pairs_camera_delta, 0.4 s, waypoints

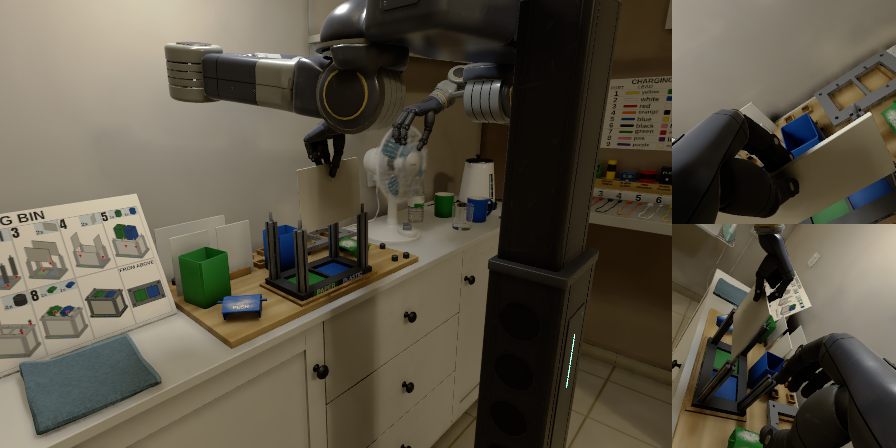R 208 -222 1114, -26 96 13, -86 -17 -49, 42, tips 15 18 124, 21 75 125, 4 75 125, -12 76 122, -28 78 110. L -13 -123 944, 5 93 37, 71 23 -67, 0, tips 15 -41 124, 23 -54 126, 7 -54 125, -10 -42 56, -20 -38 53. Base. Camera 449, -2 -96 -27

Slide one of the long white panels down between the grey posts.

R: position x=+0 y=+0 z=+0 grip=+1 thumb thumb_x=+0 thumb_y=+0 thumb_z=+0 middle middle_x=+0 middle_y=+1 middle_z=+0 ring ring_x=+0 ring_y=+0 ring_z=+0 little little_x=+0 little_y=+0 little_z=+0 | L: position x=+6 y=+18 z=+11 rotation rx=-1.9 ry=-0.4 rz=+1.8 thumb thumb_x=+6 thumb_y=-39 thumb_z=-24 index index_x=-4 index_y=+21 index_z=-10 middle middle_x=-2 middle_y=+17 middle_z=-11 ring ring_x=+0 ring_y=+0 ring_z=-1 little little_x=+1 little_y=+0 little_z=+0 | base forward=+0 left=+0 turn_left=+0.0
